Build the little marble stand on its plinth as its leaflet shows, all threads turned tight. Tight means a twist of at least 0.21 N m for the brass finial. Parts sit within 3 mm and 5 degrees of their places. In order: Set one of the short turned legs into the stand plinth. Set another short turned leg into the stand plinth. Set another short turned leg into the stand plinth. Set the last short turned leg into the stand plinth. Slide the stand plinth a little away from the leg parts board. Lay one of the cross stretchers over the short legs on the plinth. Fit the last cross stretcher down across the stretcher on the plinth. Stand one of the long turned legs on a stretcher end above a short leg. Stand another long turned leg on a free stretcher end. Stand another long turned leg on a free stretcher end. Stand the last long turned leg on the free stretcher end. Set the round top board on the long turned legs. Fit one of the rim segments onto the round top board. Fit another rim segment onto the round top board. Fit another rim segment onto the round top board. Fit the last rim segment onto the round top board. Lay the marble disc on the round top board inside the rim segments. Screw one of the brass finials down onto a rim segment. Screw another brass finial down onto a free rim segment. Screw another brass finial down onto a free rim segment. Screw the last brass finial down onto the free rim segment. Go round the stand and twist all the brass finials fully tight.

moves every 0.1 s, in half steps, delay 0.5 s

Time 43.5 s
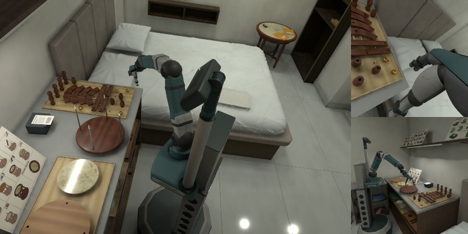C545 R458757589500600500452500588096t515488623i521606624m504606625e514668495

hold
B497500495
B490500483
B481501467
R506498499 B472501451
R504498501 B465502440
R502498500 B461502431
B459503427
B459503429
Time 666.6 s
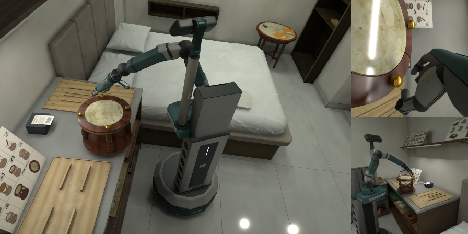C545 R414750538464584541424500435023t516520606i517573607m506543575e532667545

hold
Rt501504500i501496500
hold
Rt501505500i501495500
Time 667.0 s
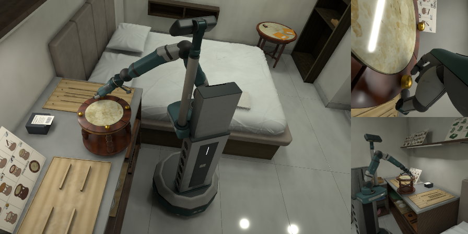C545 R414756538459580543428500431023t516520606i517573607m506543575e531668545

Ri500496500
Ri500496500
Rt499497500i500496501
Ri500496501
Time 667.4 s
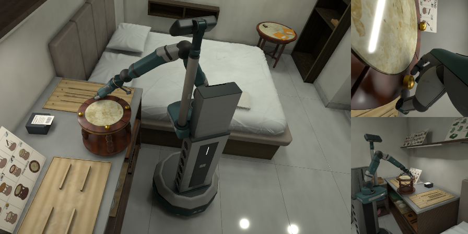C545 R414756538459580543428500431019t517523606i517570607m506543575e531668545

Ri501495500
Ri500497500
Rt501505499i501496498m500500499
Rt501510497i501492495m500500497
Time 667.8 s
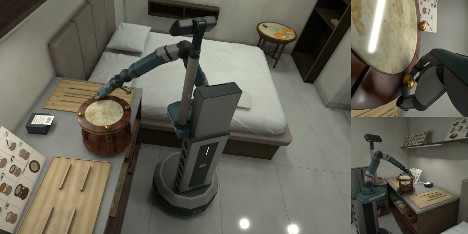C545 R414756538459580543428500431015t517524606i517566607m506543574e531668545

Rt501514496i502488493
Ri502489494m500500497
Rt501512496i503487494m500500497
Rm500500497
Ri503486493m500500497
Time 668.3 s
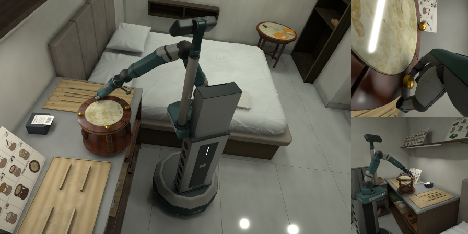C545 R414756538459580543428500431013t517525606i518563608m506543573e531668545

Rm500500497
hold
R500502498495506495500m500500497
R500502500488512487500
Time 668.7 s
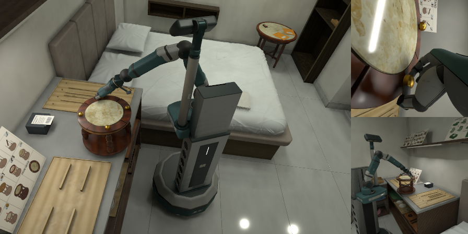C545 R414756538459580543427500431012t517527607i519564608m506543570e531668545

R500502500484516486500m500500497
R500502500482520486500
R500502500482520486500
R498502500482522486500t502511494m500501499
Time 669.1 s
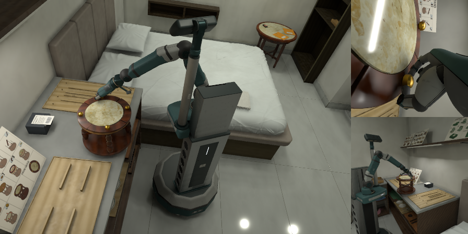C545 R414756538460581543426500432012t517527607i520564608m506543566e531668545

R498502502480524487500
R498502502480526489500
R500502502480526489500
R500502502481528491500
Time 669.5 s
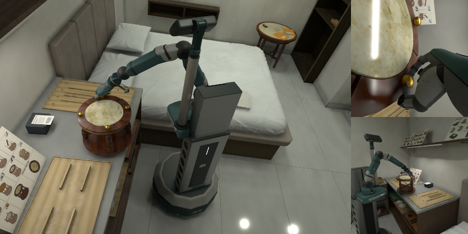C545 R415756538474589536418500442012t516527608i520564608m506543564e529669545

R500502502479528491500
R500502502479530493500t504512494i500487494m500501500
R500502502479530493500
R500502502477532495500
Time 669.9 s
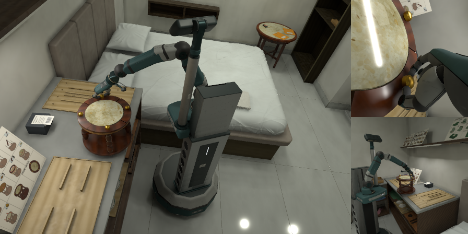C545 R415756538489596525409500460012t515527608i520564608m506544563e527670545

R500504502477532495500
R501504504477532497500
R501504504477532497500
R500504502478532499500
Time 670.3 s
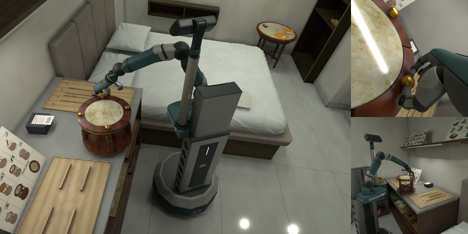C545 R415757537497599511402500480013t515527608i518564608m506545563e526670546

R500504502476532501500
R501504504478530501500
R500504502486520500500t506512493
hold
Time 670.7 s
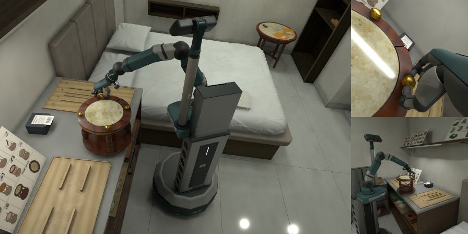C545 R415757537500600497400499499013t515527608i517564608m506545563e526670546

hold
Rt506509496i502489495
R500502502502498500500t502503499i501496499
R500502502504494499500t500499500i500501500
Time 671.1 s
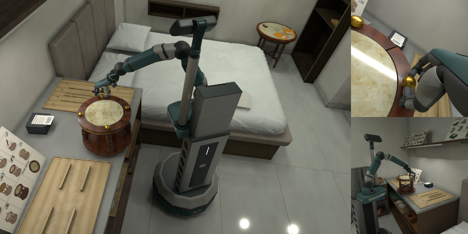C545 R415757537497599483402500518013t514527607i518565609m506545563e527670547

R498502500508492497500t499496501i499503500
R498502500508490497500t499494500i499505500
R498500502510486499500t501493499i499509499m500499505
R500500502512484498500t502495499i499506499m500498507
R502500500508488499500t503499499m500498507
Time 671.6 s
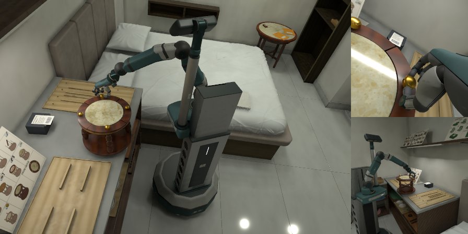C545 R416757537496599484402499518013t514527607i518565609m506545563e527670547

Rm500500506
Rm500500505
R500500502500500500500
R500498502t500499500i500501500
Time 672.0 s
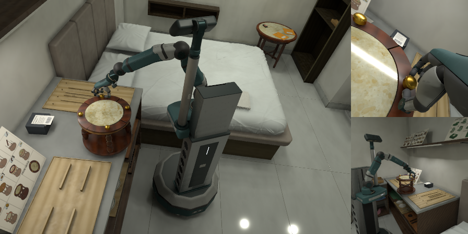C545 R415757537499600490400500509023t514520607i517572608m506545565e526670546

R500490500
R500476498500498500500
R495458491504494501500
R489446479506486503500
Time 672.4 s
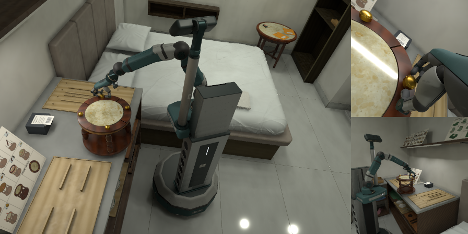C545 R416757537500600493400500505023t516520606i516573608m506543574e526670546

R478452457515472506500t500501500
R469468436521460507500
R461480424525452509500
R461482421528452510500
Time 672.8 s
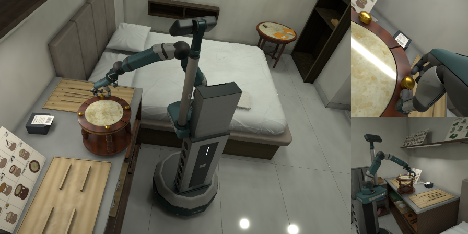C545 R415754537500600493400500505024t516519606i516574608m506543574e527670546

R463484420526452513500
R463490420526452515500
R463500420528454514500
R463508422526456515500
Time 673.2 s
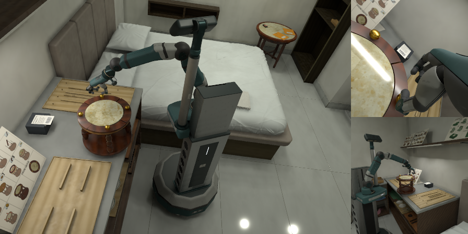C545 R410745528496600505402497482024t516520606i516574608m506543574e524672542

R468518430524460513500
R474522443520468511500
R482520460513478508500
R490514473507486507500
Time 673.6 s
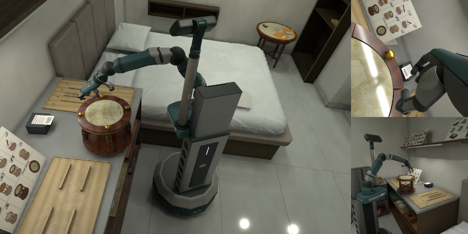C545 R401743512482596521414496449024t516520606i516574608m506543574e518677536

hold
R499502496502498502500
R500500500
R502500500500500500500
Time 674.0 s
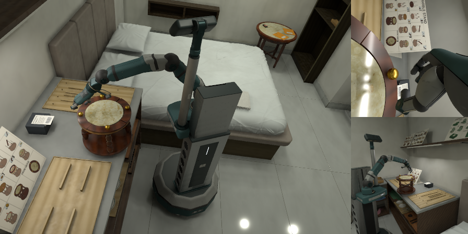C545 R394746500468590530431500428024t516520606i516574608m506543574e512683531

R502500500
Rt500499500i500499500
R500504500500498502500t500501500i500497499m500500499
R500508500503496504500t500499500i500499500m500500501
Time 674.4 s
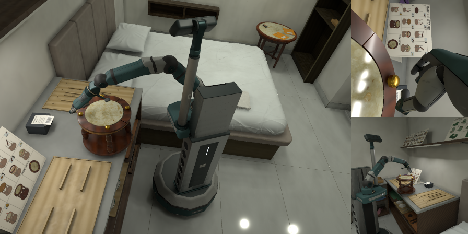C545 R393747497464588531435500424024t516520606i516574608m506543574e512683530

R502514500507490509500t500501500
R502520498510486513500m500500501
R502526498510486515500
R502530498510488513500
